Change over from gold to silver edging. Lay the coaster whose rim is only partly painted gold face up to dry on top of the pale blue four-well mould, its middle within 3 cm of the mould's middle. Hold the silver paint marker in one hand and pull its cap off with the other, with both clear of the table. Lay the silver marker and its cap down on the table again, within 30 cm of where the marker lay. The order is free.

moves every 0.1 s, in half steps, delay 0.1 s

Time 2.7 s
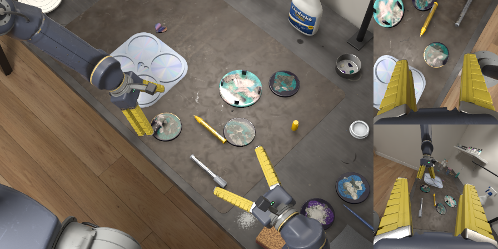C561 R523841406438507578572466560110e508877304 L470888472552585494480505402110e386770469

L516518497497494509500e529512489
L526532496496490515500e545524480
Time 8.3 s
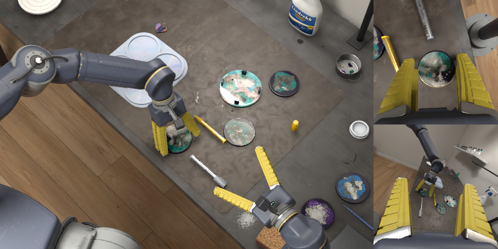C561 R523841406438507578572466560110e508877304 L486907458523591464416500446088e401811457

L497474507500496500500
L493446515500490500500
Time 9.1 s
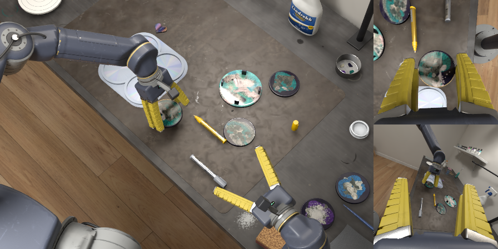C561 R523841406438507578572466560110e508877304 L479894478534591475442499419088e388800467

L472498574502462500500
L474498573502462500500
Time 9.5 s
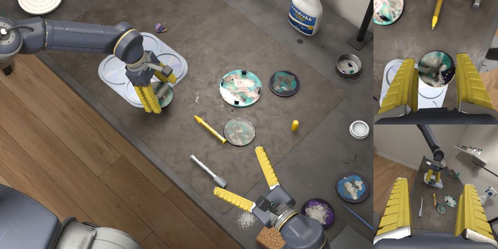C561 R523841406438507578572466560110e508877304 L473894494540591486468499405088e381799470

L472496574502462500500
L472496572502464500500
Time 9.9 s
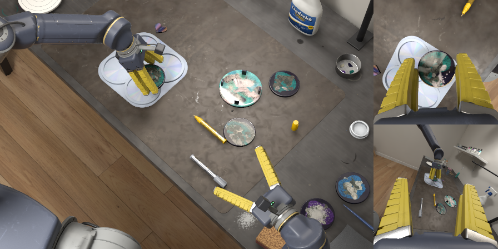C561 R523841406438507578572466560110e508877304 L467893510542591498496500400088e377798471

L474510571500468500500
L476520563502474500500
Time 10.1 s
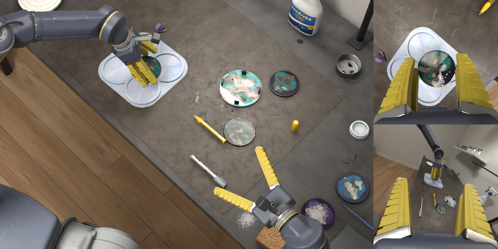C561 R523841406438507578572466560110e508877304 L464894518542591503509499400088e377800471

L485528541502484500500
L492528522
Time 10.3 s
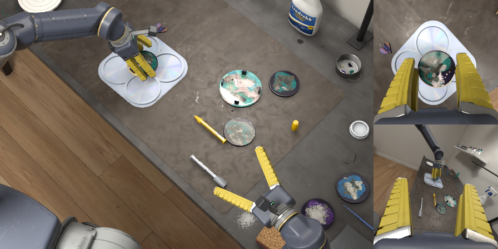C561 R523841406438507578572466560110e508877304 L462897523542590506515499401088e378804470

L499520506
hold
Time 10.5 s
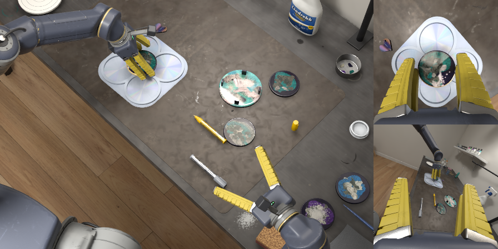C561 R523841406438507578572466560110e508877304 L461899524542590506516500401088e379807469

hold
hold
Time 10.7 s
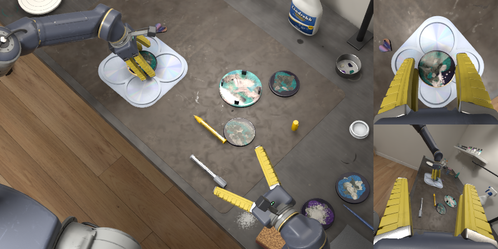C561 R523841406438507578572466560110e508877304 L462900524542590507516500401088e379807469

L501510506
L504520510
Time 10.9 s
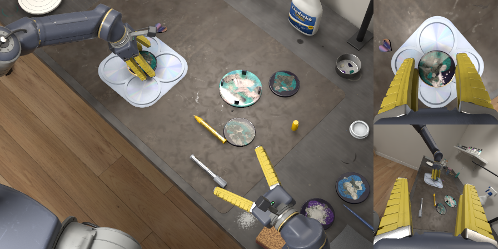C561 R523841406438507578572466560110e508877304 L462900524542591507516500401088e379807469

L503522506
L503516504
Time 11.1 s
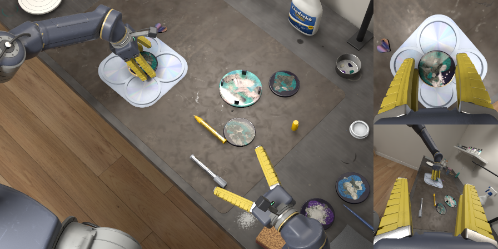C561 R523841406438507578572466560110e508877304 L462903525542591506515500401088e382811467

L502510502
L500506500500500500522
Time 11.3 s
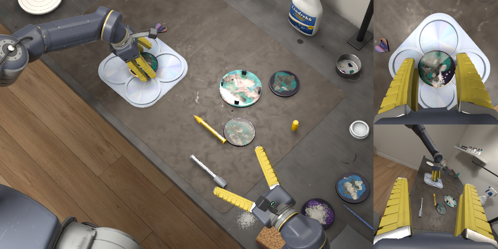C561 R523841406438507578572466560110e508877304 L462904525542590506515500401088e383812466

L498504500
hold
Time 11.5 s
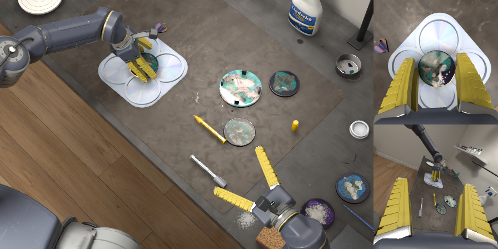C561 R523841406438507578572466560110e508877304 L462904525542590506515500401088e384813466

hold
L500500500
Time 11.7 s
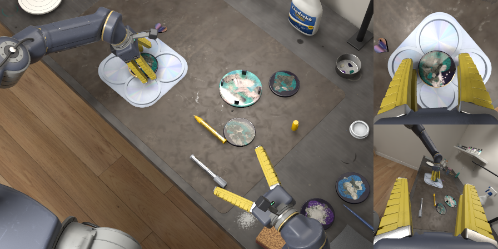C561 R523841406438507578572466560110e508877304 L462905525542590506515500401106e384813465

hold
hold
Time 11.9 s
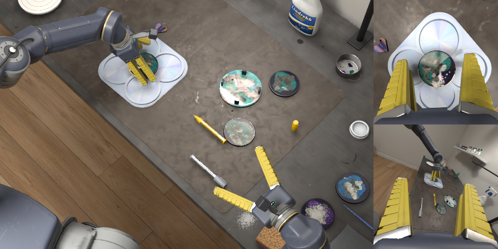C561 R523841406438507578572466560110e508877304 L462905525542590506515500401110e384813465

hold
R501516508489500496500 L503470493
R503532518480502491500 L507442483500502500500
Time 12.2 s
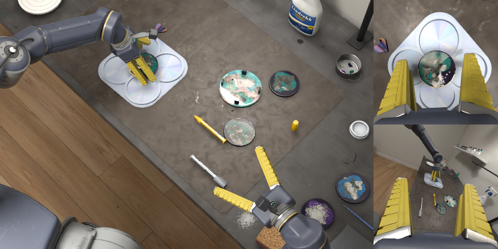C561 R523841406438507578572466560110e508877304 L462905525542590506515500401110e384813465

R502538522476502490500 L517436457500512500500e474422527
R502538522474502490460 L530450426498526498460e485434519
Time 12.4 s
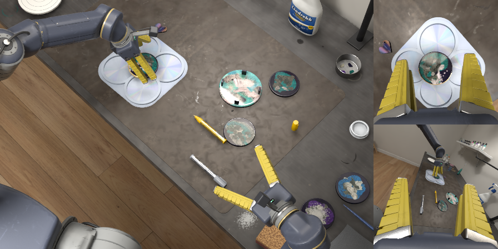C561 R524846409439517577571469563110e513875303 L463897522542590506514500401110e379802470

R503538520474504490460 L539466408497532496460
R503538520476504490460 L542482401497532496460
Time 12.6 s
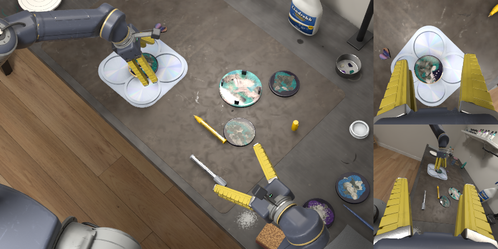C561 R524850411440527576570473565110e516872303 L467892513543590501503500400110e378796471

R501540520476502490500 L543492397497534496460
R502538522474502490460e532482511 L545496397497534496460
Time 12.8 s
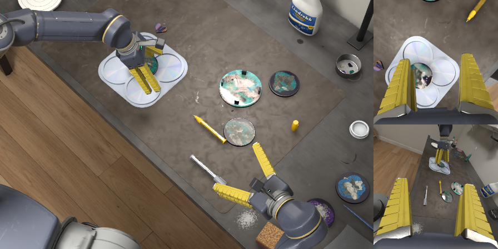C561 R524854413442535573570476567103e520870303 L472890502544590495491500400091e379795471

R501538520474502490460 L543498397497534496460
R501538520476502490460 L543498397497534496468
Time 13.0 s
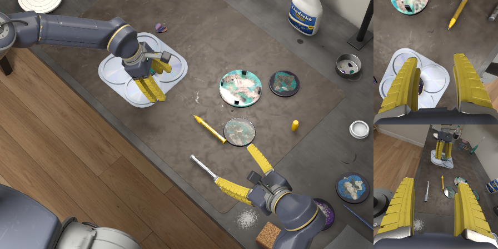C561 R524858415443542571570479568085e521869304 L475890494544589491481499402072e380794471

R501538520476502490468 L542498400497532496500
R497538521474502490500 L541498398497532496500
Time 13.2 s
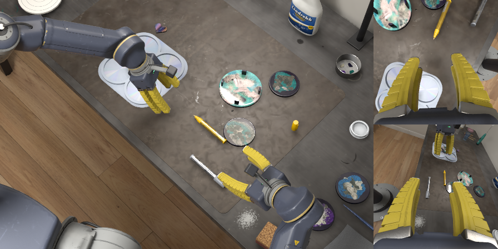C561 R524862417445551567570483570071e525867306 L480890483544589485469499405066e383795470

R497538519474504490500 L543500397497534496500
R495536519476504490500e527484528 L544502399497534496500
